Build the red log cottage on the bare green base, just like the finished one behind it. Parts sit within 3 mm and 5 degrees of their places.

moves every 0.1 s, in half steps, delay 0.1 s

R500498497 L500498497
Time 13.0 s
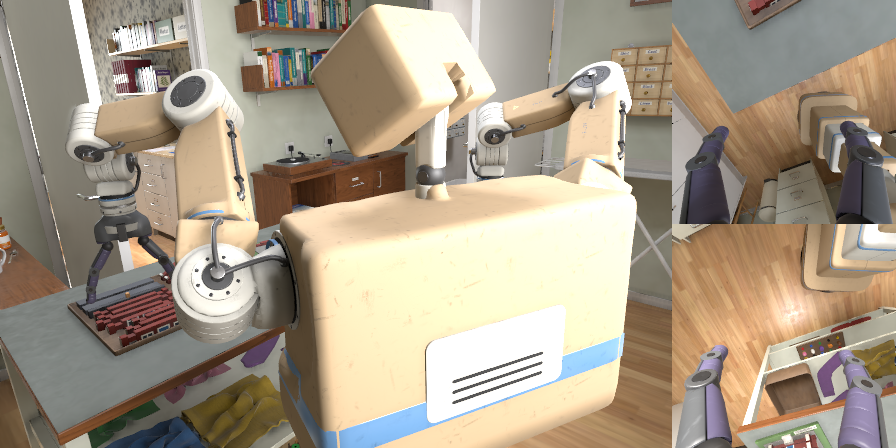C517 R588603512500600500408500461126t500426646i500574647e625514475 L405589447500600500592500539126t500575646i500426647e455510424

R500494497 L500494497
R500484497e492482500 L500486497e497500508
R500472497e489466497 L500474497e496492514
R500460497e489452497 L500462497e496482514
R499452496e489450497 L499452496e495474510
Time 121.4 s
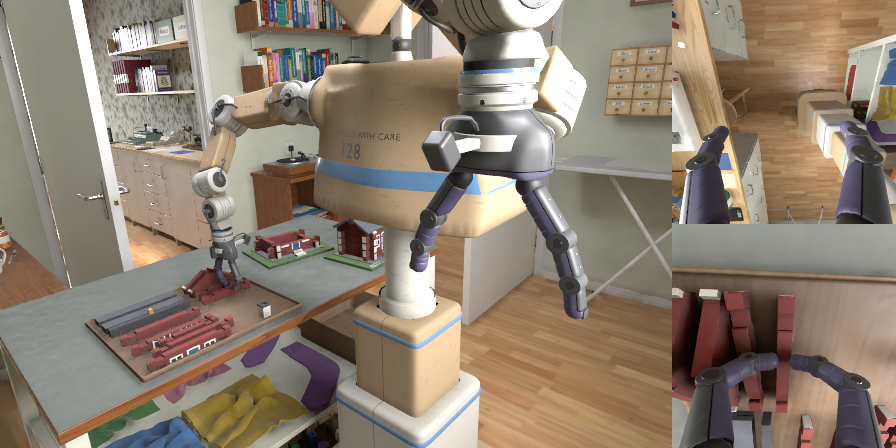C517 R419639550500600500571500430011t500486631i500513631e428522580 L536545346500600500428500570126t500575646i500426647e536472400

Rt500502498i500495497
Rt500502497
Rt500504498i500493497
Rt500505497i500492496
Rt500506497
Ri500491495
Rt500507497i500490495
hold
Rt500508496i500488494
hold
Rt500508495i500486492
hold
Rt500509494i500485491
hold
R501494502
R503488500
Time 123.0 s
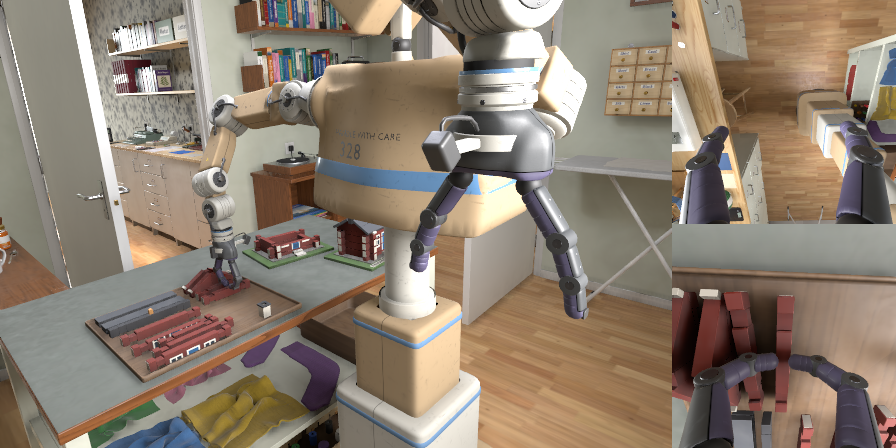C517 R419638550500600500571500430010t500486630i500512631e428522580 L536545346500600500428500570126t500575646i500426647e536472400

R503470500
R504450505500502500500
R511438517500508500500
R521436534500518500500
R532444557500530500500
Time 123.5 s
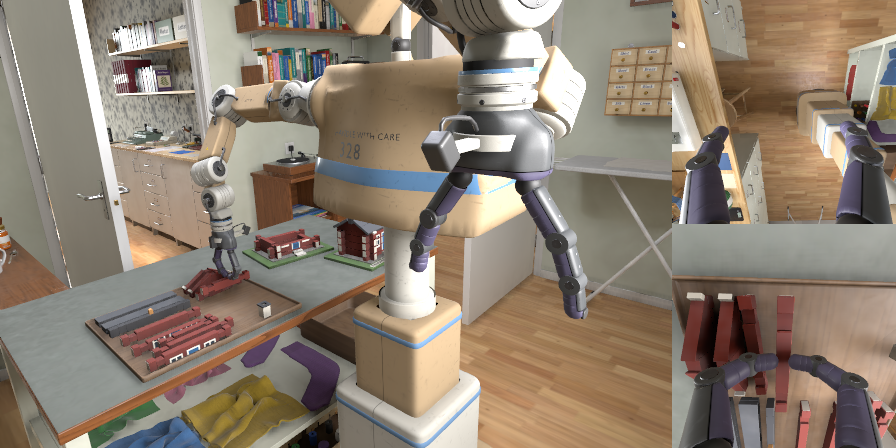C517 R420630551500600500569500428010t500486630i500512631e429514582 L536545346500600500428500570126t500575646i500426647e536472400

R542452577500540500500
R549466589500546500500e527432511
R550478594499550498500e527452511
R553488597499552498500
R553494597500552500500
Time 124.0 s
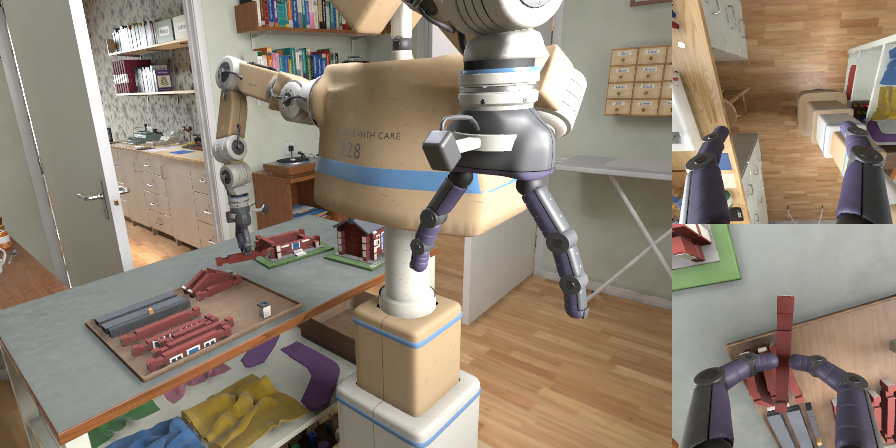C517 R430620571500600500540500408010t500486630i500512631e436495585 L536545346500600500428500570126t500575646i500426647e536472400

R551496595500550500500
R552496600500550500500
R555496600500552500500
R554496598500552500500
R554496598501552502500
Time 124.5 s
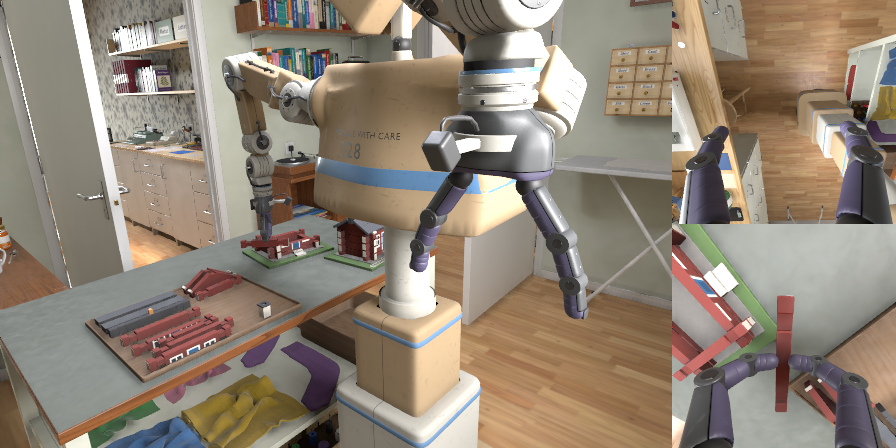C517 R443619596500600499494500400010t500486630i500512631e439494587 L536545346500600500428500570126t500575646i500426647e536472399

R553498597501552502500
R549498592503548500500e483566501
R540500582503540500500e466600487
R538500570501534502500
R542504569500538500500
